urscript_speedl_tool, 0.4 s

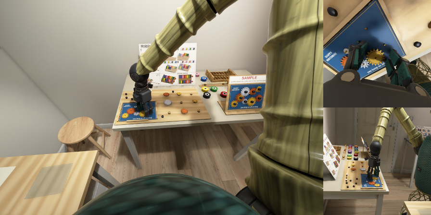R -97 468 455, 0 100 -1, 68 -1 -73, 60. Camera 1300, 0 70 71, 100 0 0

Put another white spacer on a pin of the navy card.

speedl(in_tool([0.091, -0.084, -0.044, 0.00, 0.00, -0.52]), a=5)
rq_move(199)
